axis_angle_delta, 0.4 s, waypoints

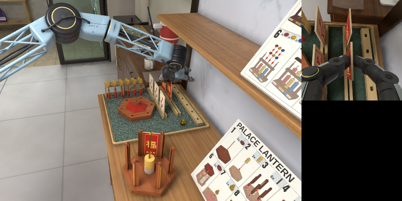R 1014 -133 942, 45 47 -76, 82 -55 15, 0, tips 0 -13 175, 30 118 162, 0 9 177, -30 122 160. Base. Camera 174 -806 1533, 59 57 -57, 71 -70 3

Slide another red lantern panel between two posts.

position: -4.5 -4.1 5.9; rotation: 0.51 -0.36 -0.78 18.7; thumb: 0.0 2.5 -1.4; index: 0.0 -1.1 0.8; middle: 0.0 -3.7 -2.4; ring: 0.0 -1.3 0.9
base: 0.0 0.0 0.0
